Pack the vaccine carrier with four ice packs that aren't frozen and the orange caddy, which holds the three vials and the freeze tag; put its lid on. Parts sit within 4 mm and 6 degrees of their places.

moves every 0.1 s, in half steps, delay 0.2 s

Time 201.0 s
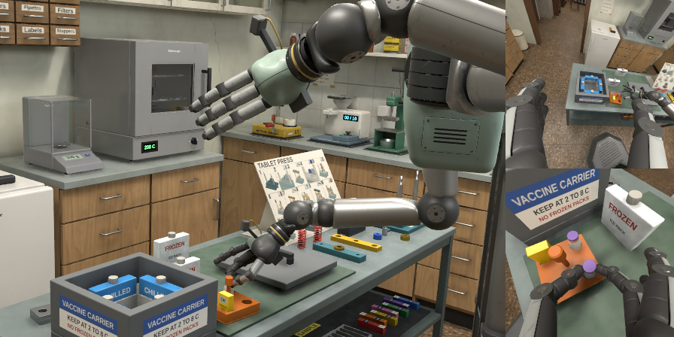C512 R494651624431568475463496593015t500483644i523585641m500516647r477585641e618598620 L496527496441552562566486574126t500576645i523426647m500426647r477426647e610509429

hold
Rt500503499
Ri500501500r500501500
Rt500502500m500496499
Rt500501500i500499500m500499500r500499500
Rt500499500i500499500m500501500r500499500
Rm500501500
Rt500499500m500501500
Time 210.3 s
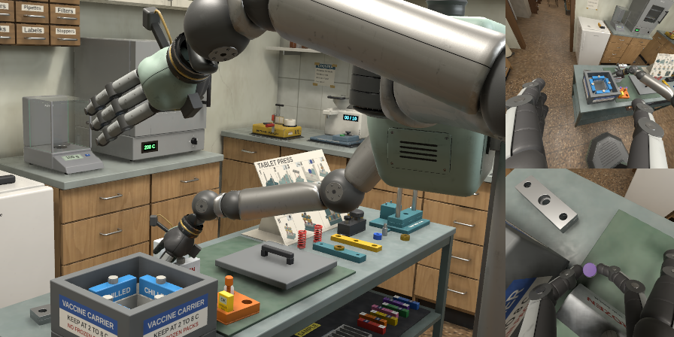C512 R442652630443582504501496600018t500481644i523602630m500517646r477602629e555581591 L464527471455552573580486559126t500576645i523426647m500426647r477426647e563509382

Rt500510497i500494505m500486495r500492506
R504496501i500494505r500492506
R504474501i500494505r500495503
R502444500i500493505r500498501
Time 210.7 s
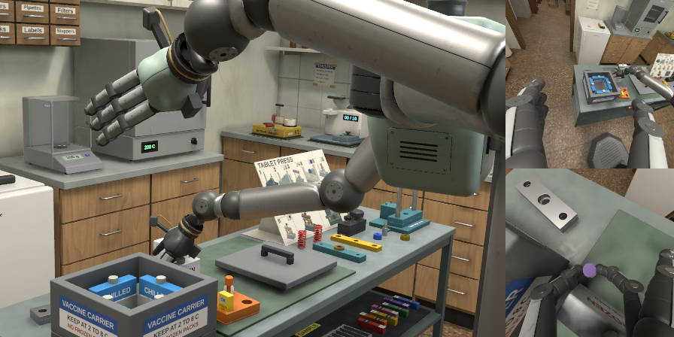C512 R442652630443582504501496600015t500482645i523598633m500515646r477595635e555581591 L464527471455552573580486559126t500576645i523426647m500426647r477426647e563509382

R502418500i500493505
R504402499
R517398496500502500500i500496503r500504498
R532400494500506500500
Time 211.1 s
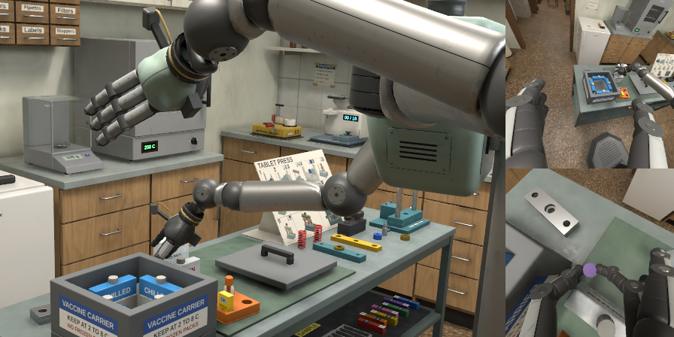C512 R442641630443582504501496600015t500482645i523591639m500515646r477585642e556583588 L464527471456552573580486559126t500576645i523426647m500426647r477426647e563509382

R560426484498510500500
R584452475498514500500i500501499
R600480471500518500500r500499500
R605496468500518500500e596540468
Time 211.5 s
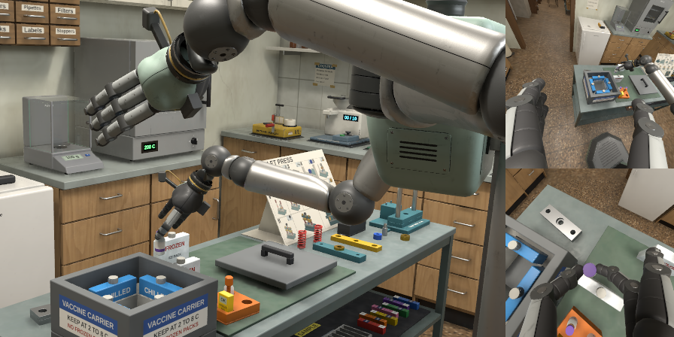C512 R449621628443582506505496600015t500482645i523587641m500515646r477588641e561587581 L464527471456552573580486559126t500576645i523426647m500426647r477426647e563509382

R605506468498518500500r500498501
R604510470498518500500r500496502
R604512470500520500500r500495503
R602514469500518500500
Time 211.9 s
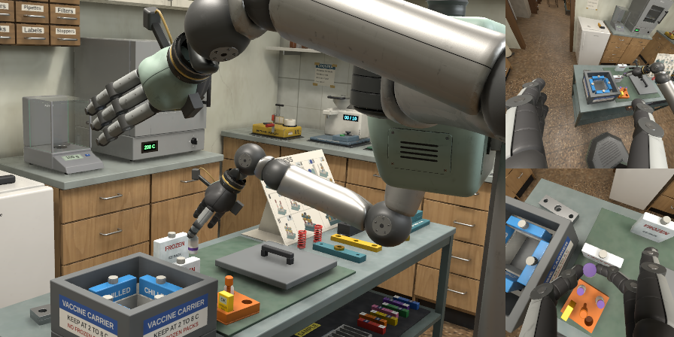C512 R471619621444582513519497598015t500482645i523585643m500515646r477587641e581595573 L465527471455552573580486559126t500576645i523426647m500426647r477426647e563509382

R600526469498516500500
R593542473498516500500
R571566480500514500500e596490528
R542578488500508500500e562490517
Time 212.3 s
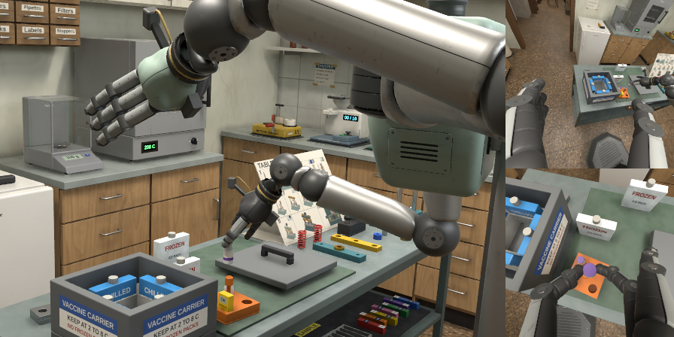C512 R490622615446582520531497595015t500482645i523585643m500515646r477583643e606598572 L464527471456552573580486559126t500576645i523426647m500426647r477426647e562509382

R522574495
R509558498
R502530499
R502510500
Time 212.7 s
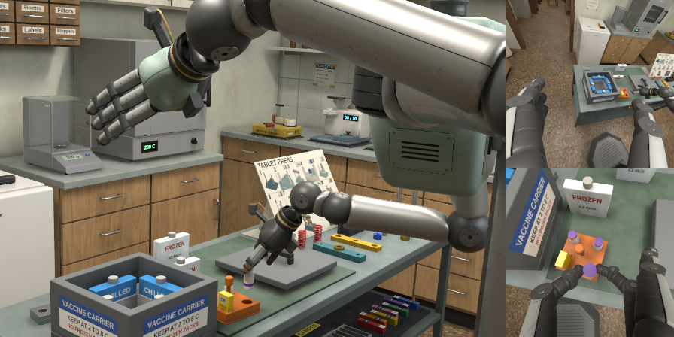C512 R504639611448582524539498592015t500482645i523585643m500515646r477582644e621596575 L465527471455552573580486559126t500576645i523426647m500426647r477426647e562509382

hold
hold
hold
R502498500
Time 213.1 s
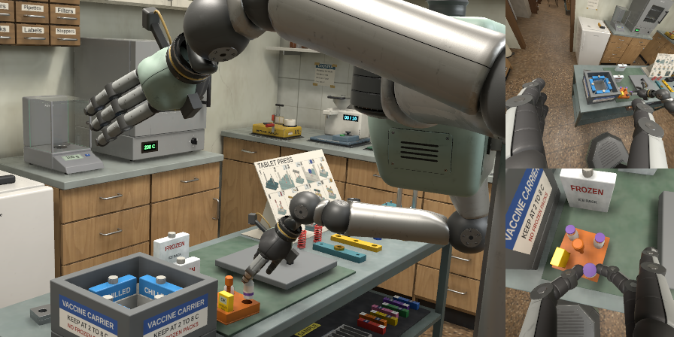C512 R504643611448582524539498592015t500482645i523585643m500515646r477582644e622596573 L464527471455552573580486559126t500576645i523426647m500426647r477426647e562509382

hold
hold
hold
R501502502
R499508504
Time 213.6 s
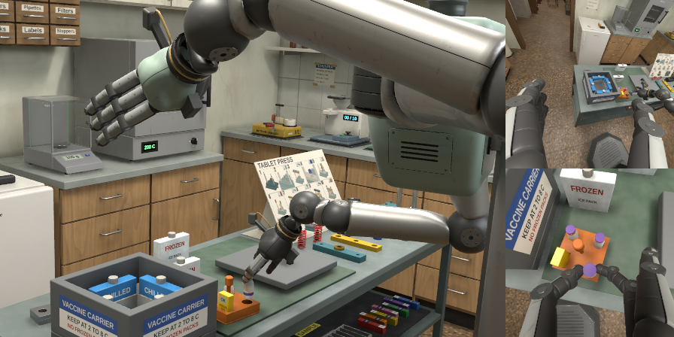C512 R504643611448582524539498592015t500482645i523585643m500515646r477582644e622596573 L464527471455552573580486559126t500576645i523426647m500426647r477426647e562509382

R499510504
R500510502
R502510500
R502508500
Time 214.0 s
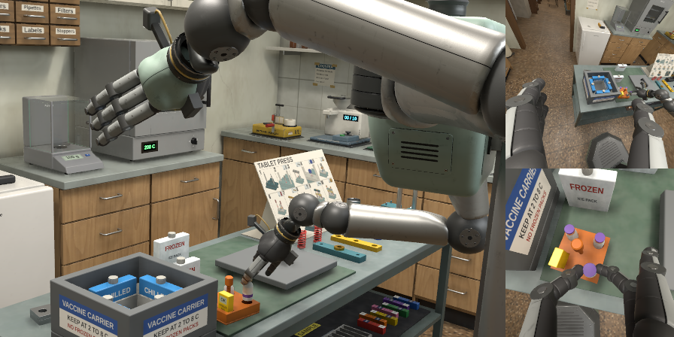C512 R504645611448582524539498592015t500482645i523585643m500515646r477582644e621596573 L465527471455552573580486559126t500576645i523426647m500426647r477426647e562509382

R504510501
R501510502
R502510500
R502510500
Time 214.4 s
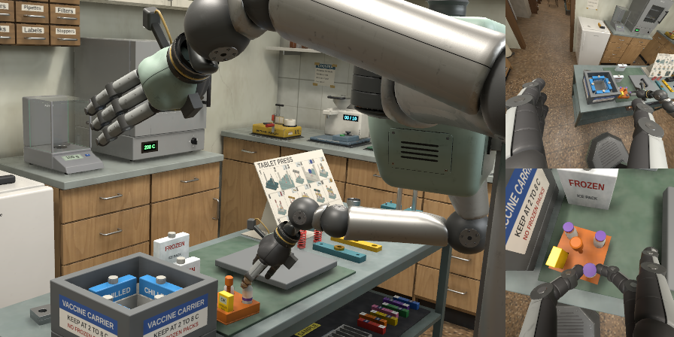C512 R504647611448582524539498592015t500482645i523585643m500515646r477582644e621596573 L465527471455552573580486559126t500576645i523426647m500426647r477426647e562509382

R504510501
R501510502
R502510500
R502508500
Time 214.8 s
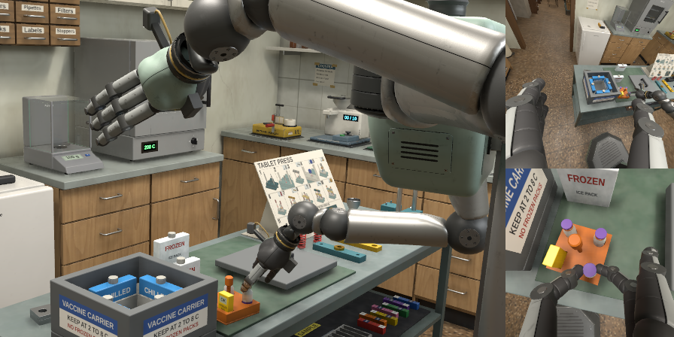C512 R504649611448582524539498592015t500482645i523585643m500515646r477582644e621596573 L465527471455552573580486559126t500576645i523426647m500426647r477426647e562509382

R502508500
R502508500
R502506500
hold
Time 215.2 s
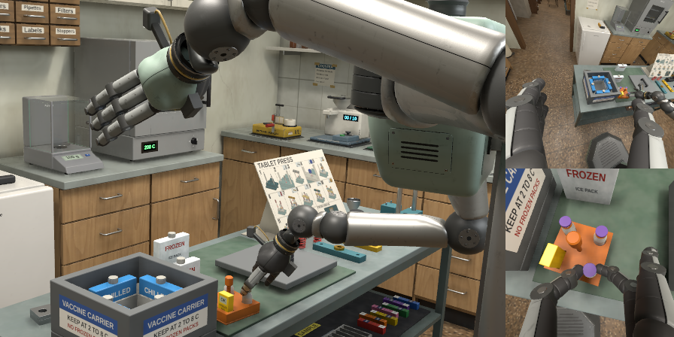C512 R503651611448582524539498592015t500482645i523585643m500515646r477582644e620596572 L465527471455552573580486559126t500576645i523426647m500426647r477426647e562509382

hold
Rt500507497i500503498m500490497
R502500500t500502499i500501499m500497499
Rt500499500i500501500m500501500
hold
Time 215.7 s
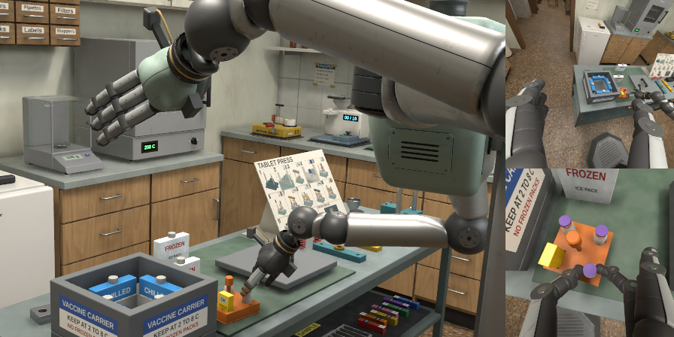C512 R504652611448582524539498592015t500483644i523584643m500516646r477582644e620596572 L465527471455552573580486559126t500576645i523426647m500426647r477426647e562509382

Rt500499500i500502499
Rt500499500m500500499
Rt500496500i500503498m500503500r500503499
R501496502t500492500i500507495m500508500r500509495
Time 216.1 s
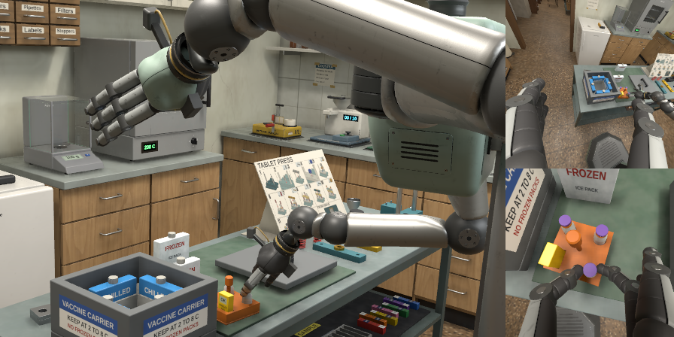C512 R504652611448582524539498592018t500481645i523585643m500518646r477582644e620596572 L465527471455552573580486559126t500576645i523426647m500426647r477426647e562509382

R501482502t500489500i500510493m500511500r500513491e503500505
R501468502t500490500i500509494m500509500r500511492e503500505
R504460501i500513490e503500505
R504462501i500509493r500507495e503500503
